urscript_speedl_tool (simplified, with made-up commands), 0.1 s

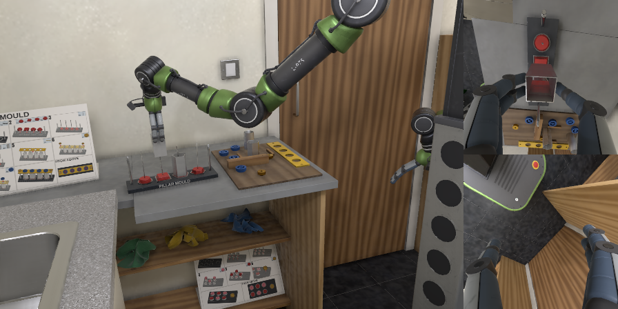R 596 560 1158, -26 95 17, -87 -30 38, 126, tips 0 -75 146, 12 74 147, -12 74 147. L -277 346 1226, 0 100 0, -29 0 96, 38, tips 0 28 146, 12 -28 146, -12 -27 146. Base. Camera 1384, -2 33 94, 100 6 0

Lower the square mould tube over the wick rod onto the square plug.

right: speedl(in_tool([0.000, 0.000, 0.000, 0.00, 0.00, 0.00]), a=5)
right: rq_move(0)
right: set_thumb([0.000, 0.000, 0.000])
right: set_index([0.000, 0.000, 0.000])
right: set_middle([0.000, 0.000, 0.000])
left: speedl(in_tool([0.005, 0.002, 0.143, 0.01, 0.06, 0.01]), a=5)
left: rq_move(208)
left: set_thumb([0.000, 0.000, 0.000])
left: set_index([0.000, 0.000, 0.000])
left: set_middle([0.000, 0.000, 0.000])
set_base([0.000, 0.000, 0.00])
